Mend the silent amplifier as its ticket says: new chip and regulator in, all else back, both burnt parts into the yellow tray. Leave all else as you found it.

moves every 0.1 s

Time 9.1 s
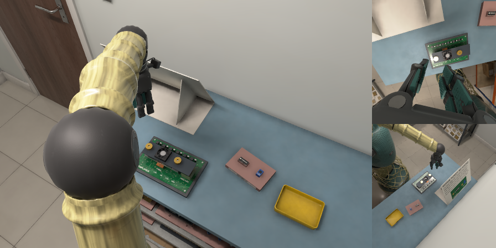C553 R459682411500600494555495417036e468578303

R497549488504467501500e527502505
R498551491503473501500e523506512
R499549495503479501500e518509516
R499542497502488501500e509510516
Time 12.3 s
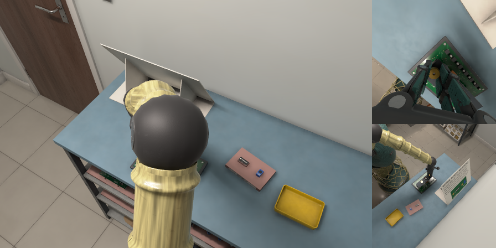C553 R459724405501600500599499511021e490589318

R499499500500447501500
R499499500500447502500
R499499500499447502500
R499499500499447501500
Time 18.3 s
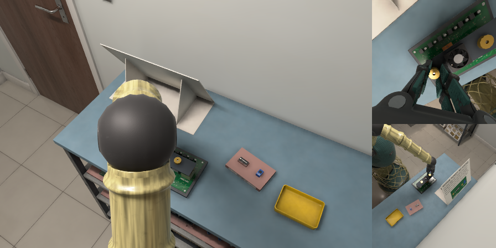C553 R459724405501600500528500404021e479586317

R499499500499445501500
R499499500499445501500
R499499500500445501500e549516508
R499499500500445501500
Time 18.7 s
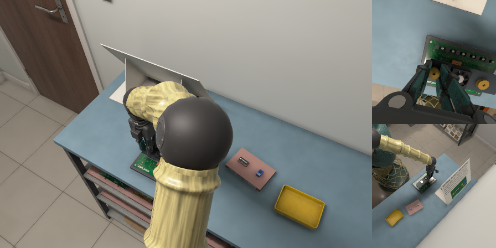C553 R459724405501600501590499456021e499591319

R499499500499445501500
R499499500499445501500e545523510
R499500500499445501500
R499500500499446502500
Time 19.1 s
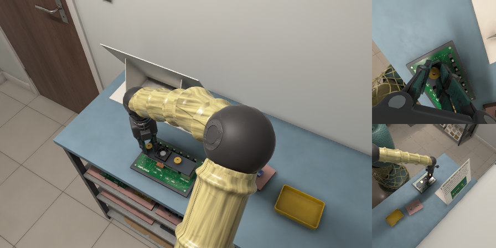C553 R459724405501600500593499537021e517600323

R499500500499446501500e537526508
R499500500500445501500
R499500500500445501500
R499500500499445501500e529528508
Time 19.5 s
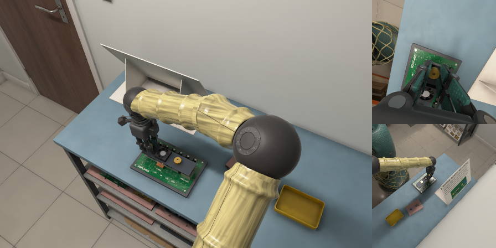C553 R459724405501600500535499593021e531611326

R499500500499446501500
R499500500499446501500
R499500500500445501500e521526507
R499500500499445501500
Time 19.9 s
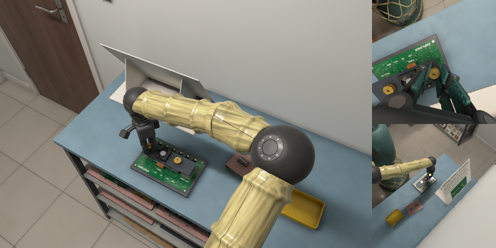C553 R459724405501600500455500589021e541622329

R499500500499445501500e517525506
R499501500500446501500
R499501500500447501500e513522505
R499501500499448501500
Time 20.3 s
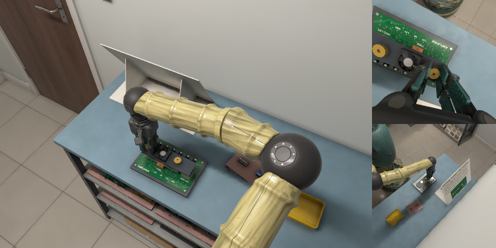C553 R459724405500600500408500539021e547631331

R499501500499448501500e511520505
R499501500500448501500
R499501500500448500500e509519504
R499501500500464500500
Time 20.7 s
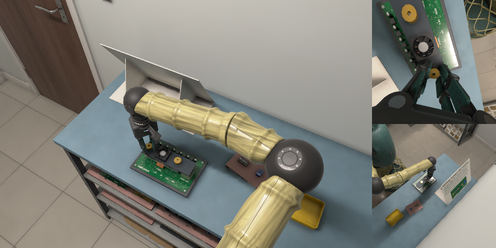C553 R459724405500600500410501455021e551639332

R499501500500485501500
hold
hold
R499500500500509500508
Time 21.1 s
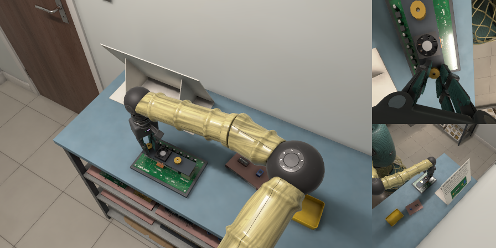C553 R459724405500600500413500451021e552641333

R499500500500520500500
R499500500500534500500e494490499
R499500500500546500500
R500500500500552500500e491483497
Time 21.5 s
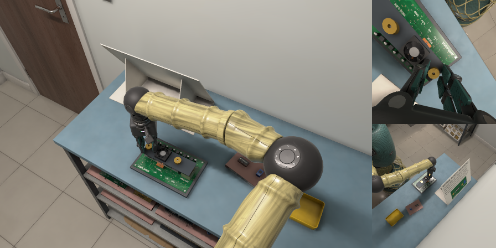C553 R459724405500600500400500505029e549636332

R500499499500553500500
R500499499500553500500e490481495
R499499500500552500500
R499500500500553500500e487481495
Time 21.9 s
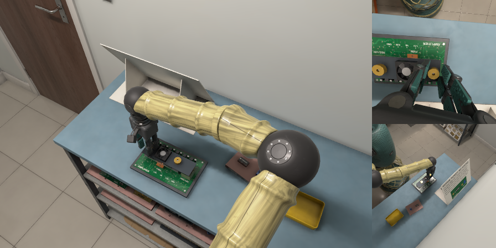C553 R459724405499600500434500575029e545627330

R500500500500554499500
R500499500500554499500e483478495
R500498500501555500500
R500500499500555500500e480476494
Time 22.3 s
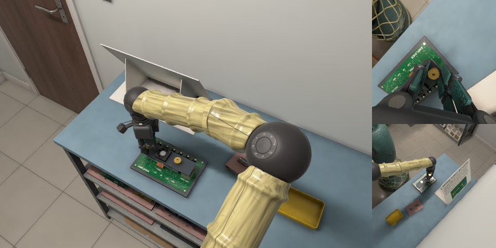C553 R459724405500600500500500600029e538618327

R500499499500557499500e477476494
R499499500500558499500
R499500500501557500500
R500499500501557500500e470475492
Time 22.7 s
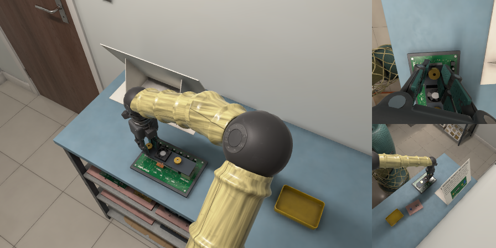C553 R459724405500600500583500556029e526606325

R500499500500557500500
R500500500500558500500e463477492
R500500500500558499500
R500499500500557499500e458479491
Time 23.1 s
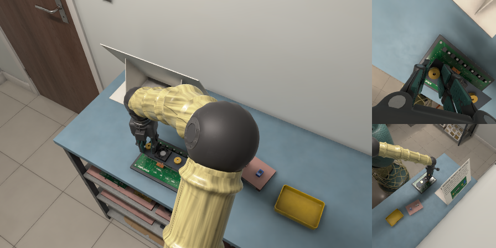C553 R459724405500600500596500472029e510596321

R500499500500558500500
R500500499500558500500
R499500500500557499500e453485492
R499499500500557499500
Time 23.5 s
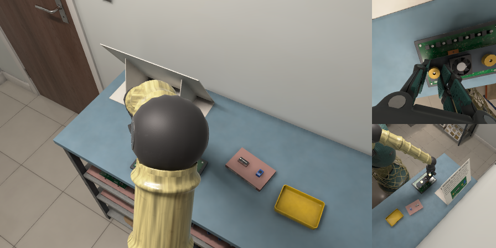C553 R459724405500600500540500408029e490589318

R501500500500557500500
R501500500500557500500e452494492
R499500500500557499500e452497493
R499500500500551499500
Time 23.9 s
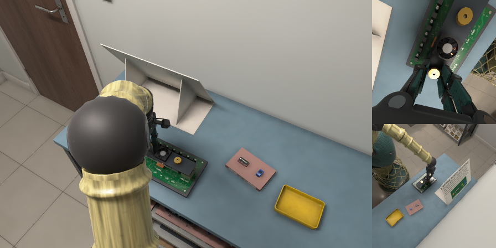C553 R459724405500600500456500410029e469586315

R500500500500529499500
hold
hold
hold
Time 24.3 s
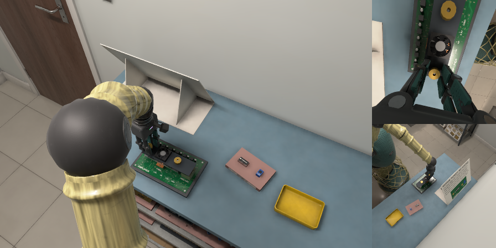C553 R459724405500600500443500418029e462586315

R499500499500498500490
R499500499500492500500
R500500500500474500500
R500500500500455501500e541500505
